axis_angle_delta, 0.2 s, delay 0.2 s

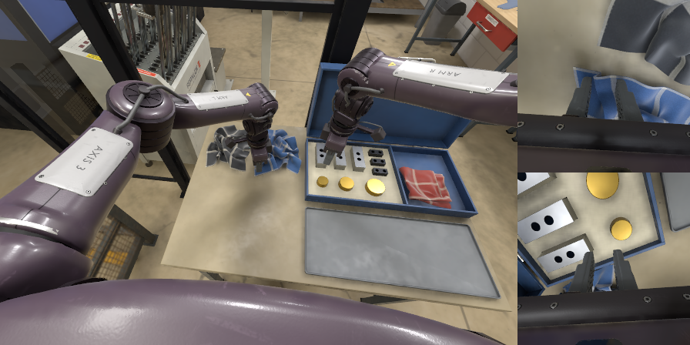R 565 -158 122, 0 0 -100, -95 31 0, 23. L 587 67 16, 0 -1 -100, 96 28 0, 29. Base. Head 7 56. Camera 129 8 647, 56 7 -83, 12 -99 0

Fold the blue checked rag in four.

right position: 0.0 0.0 0.0
left position: -0.1 0.0 -0.6
base: 0.0 0.0 0.0
